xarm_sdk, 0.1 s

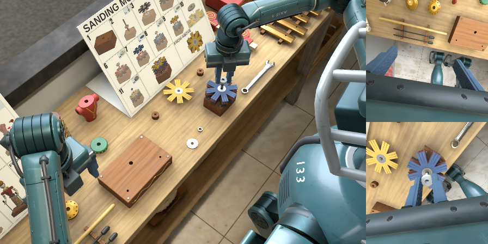R 443 -189 116, 0 0 -100, -70 -71 0, 20. L 442 332 254, 0 0 -100, 0 -100 0, 110. Base. Camera 93 438 952, 34 -44 -83, -77 -63 2
right.set_servo_cartesian([443.1, -189.4, 116.2, 179.9, -0.1, -44.7])
right.set_gripper_position(151)
left.set_servo_cartesian([441.7, 332.1, 253.6, 180.0, 0.0, 0.0])
left.set_gripper_position(850)
base.move(0.0, 0.0, 0.0)

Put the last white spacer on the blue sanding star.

right.set_servo_cartesian([443.1, -189.4, 113.2, 179.9, -0.1, -44.8])
right.set_gripper_position(105)
left.set_servo_cartesian([441.7, 332.0, 253.6, 180.0, 0.0, 0.0])
base.move(-0.2, 0.0, 0.0)
